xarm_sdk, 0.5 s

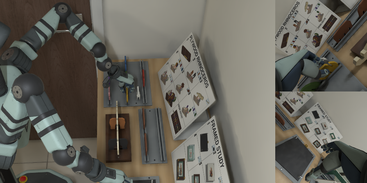R 454 -308 258, 0 0 -100, 100 0 0, 81, tips 13 -10 103, 18 89 104, 3 90 105, -11 90 102. L 524 279 68, 1 0 -100, -100 1 -1, 10, tips 12 -23 105, 13 -55 106, 6 -37 63, -8 -34 55. Base. Camera 473 -968 1522, 5 65 -76, 100 -7 1
right.set_servo_cartesian([454.4, -307.6, 258.1, -179.9, 0.0, 90.0])
right.set_gripper_position(850)
right.move_thumb(12.5, -10.3, 103.3)
right.move_index(17.8, 89.0, 104.3)
right.move_middle(3.3, 89.6, 105.3)
right.move_ring(-10.6, 89.9, 102.2)
left.set_servo_cartesian([524.1, 278.9, 67.9, -179.4, -0.1, -90.3])
left.set_gripper_position(106)
left.move_thumb(12.5, -23.3, 104.8)
left.move_index(12.8, -55.3, 105.7)
left.move_middle(5.7, -36.5, 62.6)
left.move_ring(-8.3, -33.6, 55.0)
base.move(0.0, 0.0, 0.0)

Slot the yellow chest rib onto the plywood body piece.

right.set_servo_cartesian([454.5, -307.6, 258.1, -179.9, 0.0, 90.0])
left.set_gripper_position(0)
left.move_thumb(12.6, -33.1, 104.8)
left.move_index(13.9, -43.8, 105.9)
left.move_middle(5.7, -36.5, 62.7)
left.move_ring(-8.3, -33.8, 54.4)
base.move(-0.1, 0.0, 0.0)
